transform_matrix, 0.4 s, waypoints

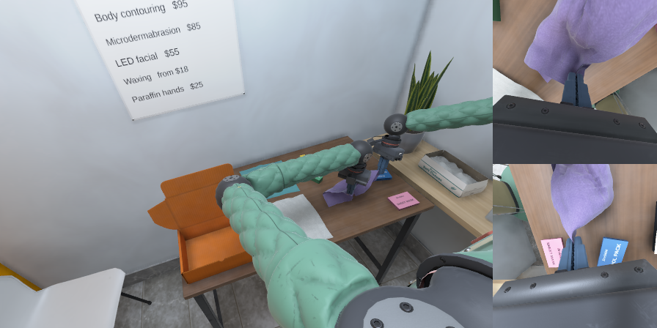R 615 -401 118, -16 24 -96, 98 -6 -18, 2. L 605 -238 85, -1 -1 -100, -86 -50 1, 1. Base. Camera 100 354 856, 74 -22 -64, -38 -92 -12
right matrix: 0.100 0.982 -0.158 0.615 0.969 -0.060 0.239 -0.401 0.225 -0.177 -0.958 0.118; gripper: 0.002
left matrix: 0.503 -0.864 -0.005 0.605 -0.864 -0.503 -0.005 -0.238 0.002 0.007 -1.000 0.085; gripper: 0.001
base: 0.000 0.000 0.000

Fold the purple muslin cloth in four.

right matrix: 0.092 0.989 -0.117 0.603 0.983 -0.071 0.171 -0.390 0.160 -0.130 -0.978 0.143; gripper: 0.005
left matrix: 0.282 -0.959 -0.008 0.599 -0.959 -0.282 -0.003 -0.208 0.001 0.008 -1.000 0.114; gripper: 0.000
